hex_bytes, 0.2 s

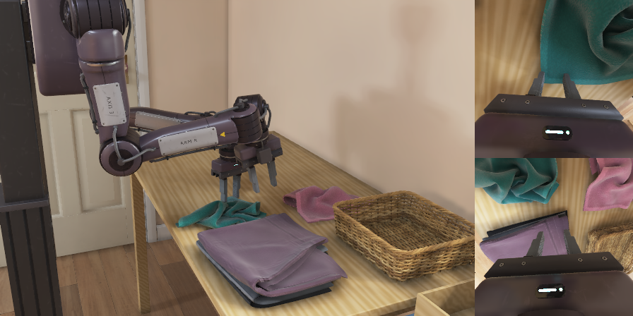R 74 481 1185, 20 98 8, 90 -21 37, 40. L -18 602 1390, -1 100 0, -75 0 -66, 37. Base. Camera 623, 0 33 95, 100 -1 0

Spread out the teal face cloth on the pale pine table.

800800800800800800A3D801802850800800800A96800800800
